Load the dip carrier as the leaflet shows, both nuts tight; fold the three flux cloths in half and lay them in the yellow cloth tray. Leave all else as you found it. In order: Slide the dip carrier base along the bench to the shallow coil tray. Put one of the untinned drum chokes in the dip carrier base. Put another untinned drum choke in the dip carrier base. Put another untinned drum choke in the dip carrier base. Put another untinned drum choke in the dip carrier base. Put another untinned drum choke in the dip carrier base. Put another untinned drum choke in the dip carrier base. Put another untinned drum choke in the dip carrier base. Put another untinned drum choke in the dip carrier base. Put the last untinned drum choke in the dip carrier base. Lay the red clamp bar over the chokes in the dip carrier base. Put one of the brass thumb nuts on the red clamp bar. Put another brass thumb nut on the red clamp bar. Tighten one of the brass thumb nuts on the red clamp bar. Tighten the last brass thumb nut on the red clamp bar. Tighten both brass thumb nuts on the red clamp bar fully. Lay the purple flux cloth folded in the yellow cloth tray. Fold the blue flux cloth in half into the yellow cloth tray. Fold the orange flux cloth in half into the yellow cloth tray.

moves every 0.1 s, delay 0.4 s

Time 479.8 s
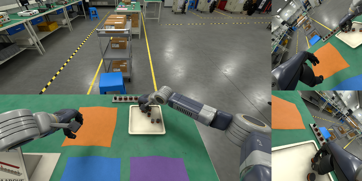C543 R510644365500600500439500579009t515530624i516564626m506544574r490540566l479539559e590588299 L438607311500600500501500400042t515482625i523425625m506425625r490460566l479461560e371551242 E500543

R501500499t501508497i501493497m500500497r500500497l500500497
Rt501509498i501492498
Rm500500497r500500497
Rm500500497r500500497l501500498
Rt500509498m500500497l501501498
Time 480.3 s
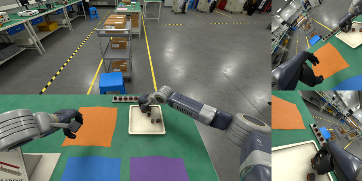C543 R510644365500600500438500579007t515531624i515562625m506544573r490540565l479539559e590588299 L438607311500600500501500400042t515482625i523425625m506425625r490460566l479461560e371551242 E500543

Rm500500497r500500497l501501498
R501495499i501492497m500500497r500500497l500500498
R501490499m500500497l500500498
R500484500e502490504
R500481502m500500497r499501499l500501498e501488505
R499483512e494490508
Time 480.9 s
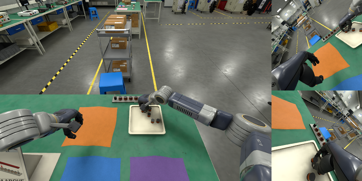C543 R510644365500600500438500579006t515532624i515562626m506544568r490540560l479540555e590588299 L438607311500600500501500400042t515482625i523425625m506425625r490460566l479461560e371551242 E500543

R499488524500501500500e487491512
R498495530500502500500m500501499r500501499l500501499e483493513
R498498531501503500500e481494513
R498499531501503500500
R499499530501503501500r500502499
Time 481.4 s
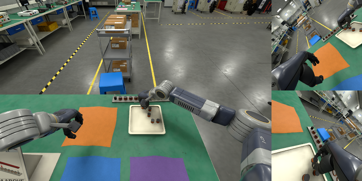C543 R510636368500600500438500579006t515532624i515562625m506544564r490540558l479541552e590584301 L438607311500600500501500400042t515482625i523425625m506425625r490460566l479461560e371551242 E500543

R499503524
R500507518500501500500
R500508512500501500500
R500506508
R500503503
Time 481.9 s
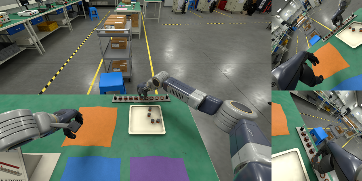C543 R509635385500600500442500582007t515532624i515562625m506545563r490542556l478542551e579581308 L438607311500600500501500400042t515482625i523425625m506425625r490460566l479461560e371551242 E500543

hold
hold
R501500499t501505499i501495499m500500501r500500501l500500501
R501501500t501504499i500496499m500499502r500499502l500499502
R501501500m500499503r500499503l501499503
